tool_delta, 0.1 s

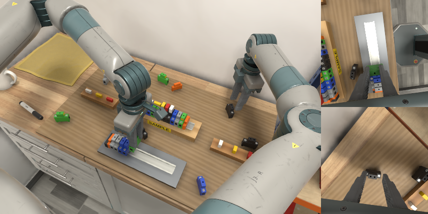R 316 658 579, 0 100 1, 14 0 -99, 44. L -56 630 386, -1 100 0, -43 -1 -90, 25. Base. Camera 748, 3 77 64, 100 -4 0

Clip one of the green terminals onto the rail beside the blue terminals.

R499499500500500500500 L494501527500501500490 B500500500
